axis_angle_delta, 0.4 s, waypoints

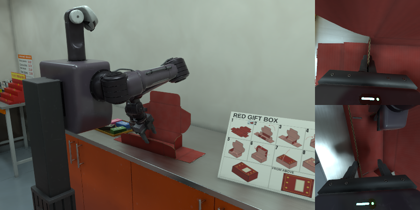R 449 -2 82, 51 3 -86, 86 5 51, 61. L 534 144 18, 39 1 -92, 3 -100 0, 3. Base. Camera -595 -1089 620, 69 68 -24, 70 -72 -2

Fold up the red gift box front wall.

right position: 5.6 0.2 -2.1; rotation: 0.00 1.00 0.02 5.1; gripper: 6.0
left position: -0.4 0.0 -1.6; rotation: 0.02 0.06 -1.00 1.5; gripper: 0.0
base: 0.0 0.0 0.0
